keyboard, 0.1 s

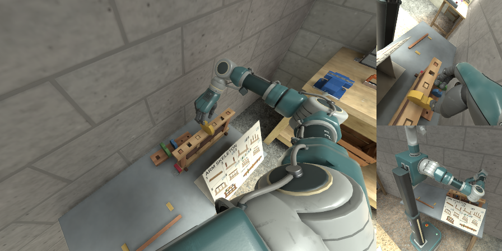R 79 552 406, 2 100 -3, -75 0 -66, 32, tips 15 23 124, 24 70 126, 6 71 125, -10 40 66, -21 39 59. Base. Head -27 56. Camera 866, 0 83 56, 100 0 0

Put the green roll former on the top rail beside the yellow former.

> a22 r5 s3 z2
